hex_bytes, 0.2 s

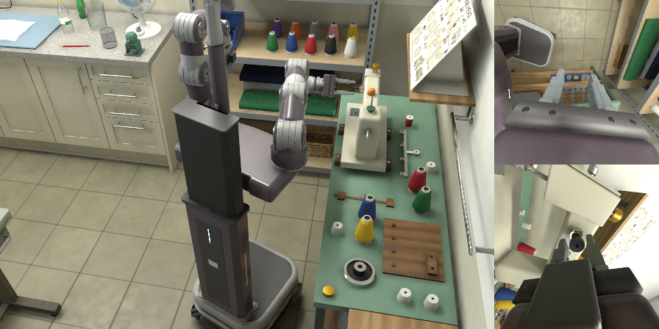R 396 1186 1775, 98 0 -21, 12 -81 57, 36. L -129 1091 1763, 5 99 13, 36 -14 92, 44. Base. Camera 1418, -3 67 74, 100 4 0

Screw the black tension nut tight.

8007FF8007ED8027DF9F280080080080080080088B800800800
